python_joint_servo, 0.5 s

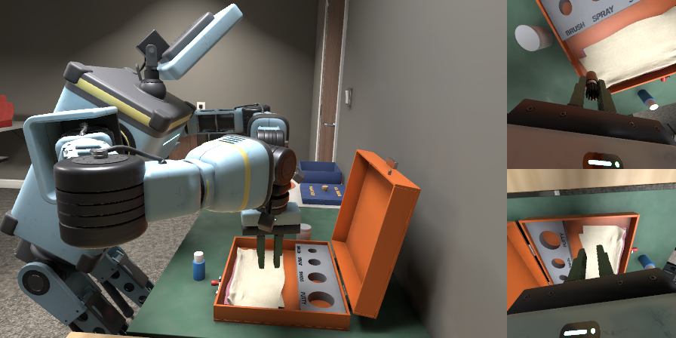R joints 126 66 -97 120 -86 84 -43, 438 -298 121, 1 7 -100, -99 -12 -2, 20. L joints 124 2 -95 91 94 -85 49, 439 -70 115, -1 1 -100, -64 -76 0, 21. Torso joints 375. Base. Camera 412 -912 476, -1 97 -25, 100 2 2
right.servo_j([2.196, 1.153, -1.694, 2.099, -1.505, 1.467, -0.747])
right.gripper.move(0.020)
left.servo_j([2.158, 0.037, -1.659, 1.592, 1.649, -1.490, 0.847])
left.gripper.move(0.021)
torso.move(0.375)
base.move(0.000, 0.000, 0.000)

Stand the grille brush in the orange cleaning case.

right.servo_j([2.199, 1.153, -1.693, 2.100, -1.503, 1.469, -0.746])
left.servo_j([2.120, -0.088, -1.693, 1.089, 1.655, -1.481, 0.808])
left.gripper.move(0.017)
